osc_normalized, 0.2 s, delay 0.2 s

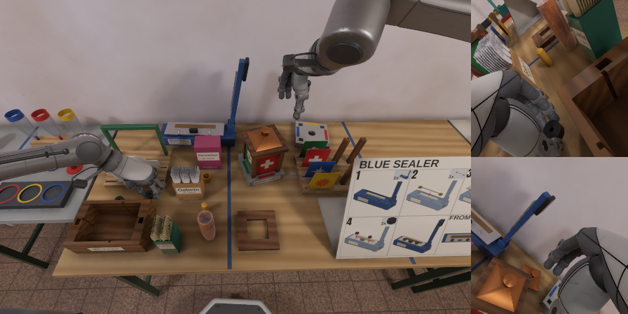R 583 -114 323, 0 0 -100, 98 19 0, 64, tips 12 11 134, 26 91 135, 7 91 136, -11 43 71. L 477 296 37, 0 0 -100, -1 100 0, 18, tips 16 -34 134, 25 -69 136, 6 -67 135, -11 -44 64. Base. Head 2 50. Camera 132 4 654, 64 3 -77, 4 -100 0

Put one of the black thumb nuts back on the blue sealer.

[0.000, 0.000, 0.000, 0.000, 0.000, 0.000, -0.24, 0.000, 0.000, 0.000, 0.000, 0.000, 0.000, 0.000, 0.000, 0.000, 0.000, 0.000, 0.000, 0.000, 0.000, 0.000, 0.000, 0.000, 0.000, 0.94, 0.000, 0.000, 0.000, 0.000, 0.000, 0.000, 0.000, 0.000, 0.000, 0.000, -0.006, -0.009, 0.000, 0.000, 0.000, 0.000, 0.000]
